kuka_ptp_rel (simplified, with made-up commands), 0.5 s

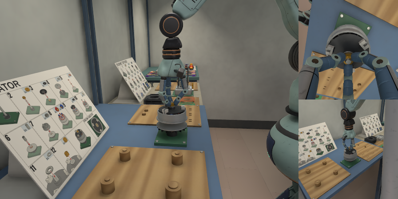R joints -20 14 117 -4 41 11, 386 137 130, 1 0 -100, 98 20 1, 12, tips 0 -14 145, 12 7 145, -12 7 145. Torso joints 287. Base. Camera 97 789 342, 48 -83 -27, -87 -49 -4

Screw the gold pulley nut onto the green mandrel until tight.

PTP_REL {A1 0.01, A2 -0.04, A3 0.16, A4 -0.07, A5 -0.28, A6 55.45}
GRIP(20.5)
SET_index({index_x 0.2, index_y -1.5, index_z -0.2})
SET_middle({middle_x 0.8, middle_y -1.1, middle_z -0.1})
